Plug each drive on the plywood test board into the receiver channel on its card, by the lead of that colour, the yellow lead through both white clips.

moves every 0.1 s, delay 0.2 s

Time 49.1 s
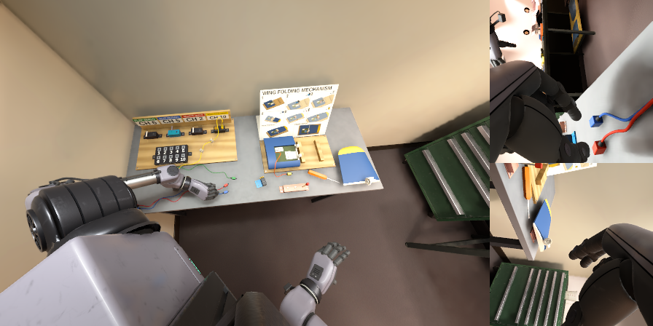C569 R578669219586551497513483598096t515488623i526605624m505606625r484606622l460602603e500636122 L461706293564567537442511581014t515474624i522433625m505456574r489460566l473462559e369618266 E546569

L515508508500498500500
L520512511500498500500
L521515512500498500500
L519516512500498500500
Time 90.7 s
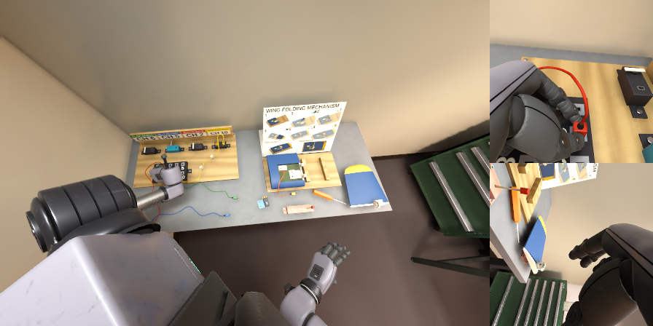C569 R579667219586551497514483597096t515488623i526605624m505606625r484606622l460602603e500634123 L390707325488577563593487534000t514463624i521442626m505455563r488457556l472460551e379628248 E546569

Lt501496499i500505499
Lt500501500i500499500
hold
Lt500501500
Lt500501500i500500499
Lt500503500i500498500
Lt500507500i500494499m500501503r500501503l500501502
Lt501509500i501492499m500500506r500501505l501502505
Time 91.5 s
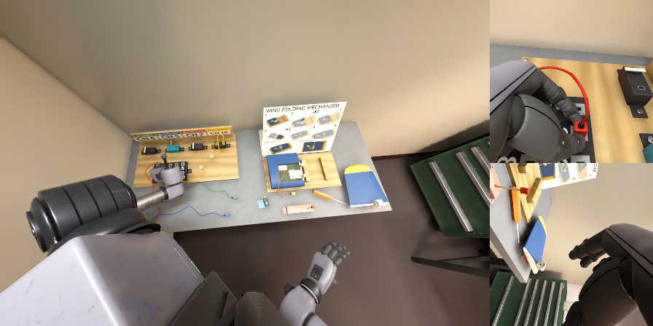C569 R579667219586551497514483597096t515488623i526605624m505606625r484606622l460602603e500634123 L390707325488577563593487534002t514464624i522439626m505455563r488457556l472460551e379628248 E546569

Li501495499m500500506r500501505l501503506
Li500498500m500500506r500501505l500501505
Lm500501505r500501505l500500504
Lm500501505r500501504
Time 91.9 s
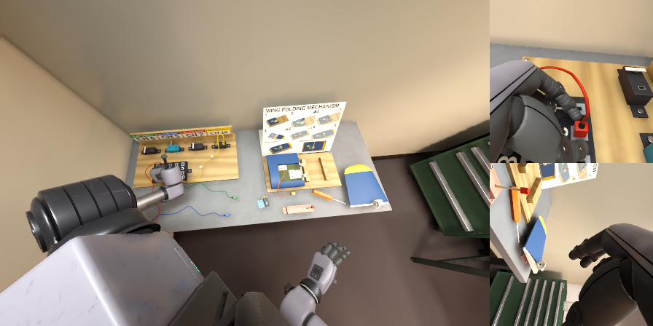C569 R579667219586551497514483597096t515488623i526605624m505606625r484606622l460602603e500634123 L390707325488577563593487534014t515473624i522433625m505456569r488458561l473463556e379628248 E546569

L500499500l500500502
L500498499r500501501
L501493496500499500500
L503486493500498499500
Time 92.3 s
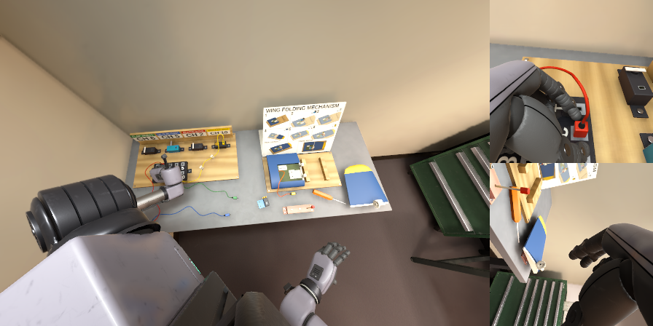C569 R579667219586551497514483597096t515488623i526605624m505606625r484606622l460602603e500634123 L390707325488577563593487534014t515474624i522433626m505457574r489460566l473462559e379628248 E546569

L508479490499495495500
L513475486498491491500
L523476483497486487500
L531480481495483485500
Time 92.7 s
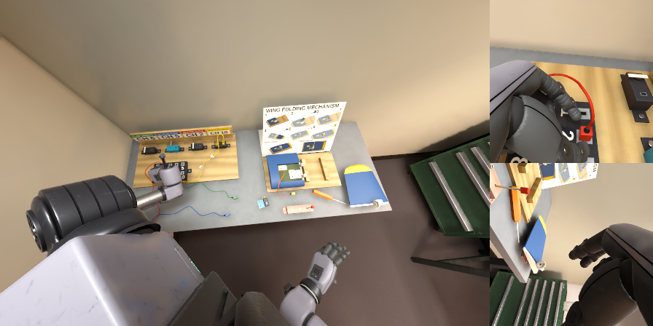C569 R579667219586551497514483597096t515488623i526605624m505606625r484606622l460602603e500634123 L393699321488578561589481541014t515474624i522433626m505457574r489460566l473462559e374623249 E546569

L539487479492481484500
L543492476490481484500
L544498475489481484500
L544502475489481484500
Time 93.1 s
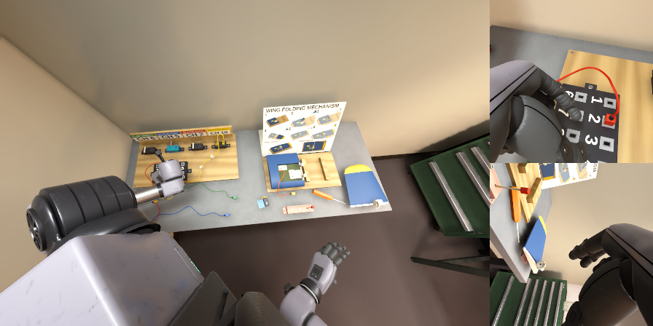C569 R578667219586551497514483597096t515488623i526605624m505606625r484606622l460602603e500634123 L405693313491585552573470561014t515474624i522433626m505457574r489460566l473462559e374623253 E546569

L541506476489482484500
L539510475488483482500
L535511475487484481500
L533512474487483479500
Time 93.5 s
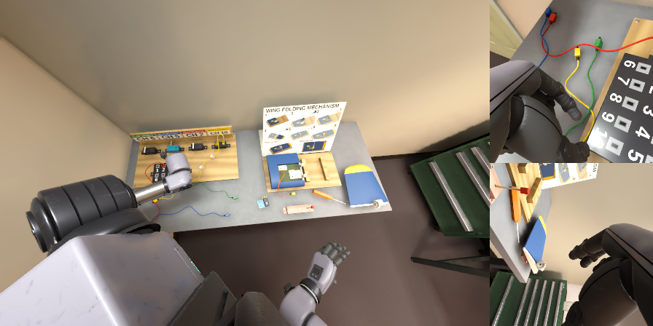C569 R579667218586551497514483597096t515488623i526605624m505606625r484606622l460602603e500634123 L423695302499592538548467581014t515474624i522433626m505457574r489460566l473462559e377627255 E546569

L532512473487484478500
L531511471487483477500
L530510471488484477500
L529510472489484477500
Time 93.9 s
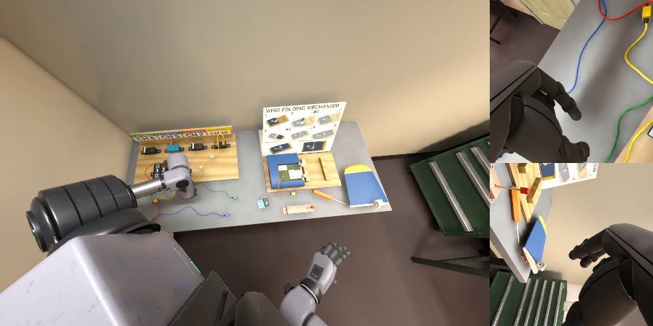C569 R579667218586551497514483597096t515488623i526605624m505606625r484606622l460602603e500634123 L437699291519595523519473594014t515474624i522433626m505457574r489460566l473462559e372621260 E546569

L528511472490484477500
L526510473490483477500
L524508472491483476500
L523507472492482477500
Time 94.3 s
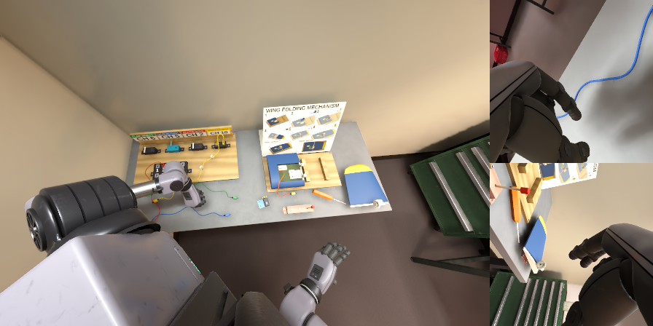C569 R579667219586551497514483597096t515488623i526605624m505606625r484606622l460602603e500634123 L451704277546587516487488598014t515474624i522433626m505457574r489460566l473462559e370618255 E546569

L519505474493483479500
L515503477494484481500
L510501484496488486500
L506500490498492491500
